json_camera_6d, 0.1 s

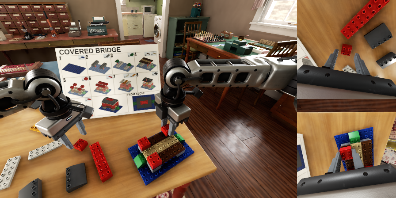R 67 101 430, 0 79 61, 51 52 -68, 30. L -242 132 410, 0 79 61, -36 57 -74, 46. Base. Camera 406, 0 -79 -62
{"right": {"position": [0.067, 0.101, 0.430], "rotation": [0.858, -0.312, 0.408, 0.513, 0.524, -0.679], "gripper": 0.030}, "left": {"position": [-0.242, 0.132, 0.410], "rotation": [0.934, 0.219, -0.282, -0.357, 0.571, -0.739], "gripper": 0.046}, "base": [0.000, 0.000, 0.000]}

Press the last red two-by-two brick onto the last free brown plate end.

{"right": {"position": [0.067, 0.101, 0.430], "rotation": [0.858, -0.313, 0.408, 0.514, 0.524, -0.679], "gripper": 0.000}, "left": {"position": [-0.241, 0.134, 0.412], "rotation": [0.936, 0.216, -0.279, -0.353, 0.572, -0.740], "gripper": 0.046}, "base": [0.000, 0.000, 0.000]}
